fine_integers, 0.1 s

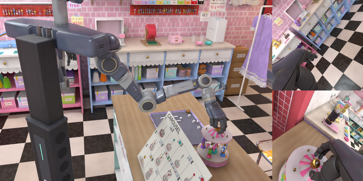R 338 -685 185, 5 -9 -100, -65 -76 4, 39, tips 15 20 125, 23 74 126, 6 73 125, -10 40 63, -21 39 58. L 411 368 289, 0 0 -100, -92 -39 1, 96, tips 15 12 123, 21 -106 124, 4 -106 125, -13 -107 122, -28 -104 102. Base. Camera -703 -842 858, 77 47 -44, 53 -85 3
33840,-68469,18492,28858,-10563,1151,3900,1511,1963,12474,2315,7382,12604,595,7346,12545,-995,4028,6349,-2130,3929,5796,41066,36839,28875,26167,-17282,-20,9600,1503,1198,12309,2111,-10566,12423,401,-10620,12530,-1255,-10691,12154,-2815,-10437,10222,0,0,0

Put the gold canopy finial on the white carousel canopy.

33816,-68492,18700,28850,-10588,1155,3856,1510,2050,12474,2312,7390,12602,591,7355,12542,-1001,4040,6549,-2130,3929,5996,41062,36830,28877,26162,-17279,-24,9600,1501,1198,12309,2112,-10566,12424,401,-10620,12530,-1257,-10691,12154,-2817,-10436,10223,-1,-1,-4
